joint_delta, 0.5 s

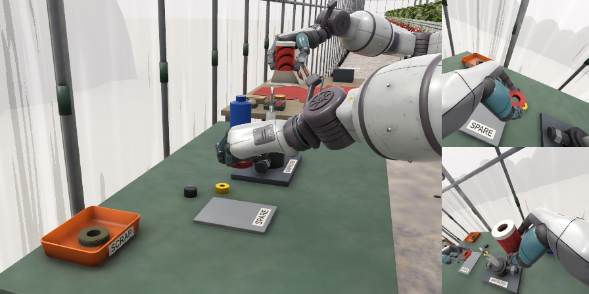R joints 96 60 -57 114 78 -43 69, 760 -122 1024, 0 79 -62, 100 0 0, 30, tips 22 24 153, 22 92 155, 8 56 79. L joints 120 75 -106 115 28 -27 127, 775 307 875, 37 -67 -64, -87 -49 0, 30, tips 21 -23 153, 22 -91 154, 9 -55 80. Torso joints 345. Base. Camera 556 1124 1171, 29 -91 -31, -95 -31 1

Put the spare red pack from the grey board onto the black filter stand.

R499500500500500501500485t503543486i507455484m500500500 L574449516550623436424485t502472493i504527493m500500500 T501 B500500500
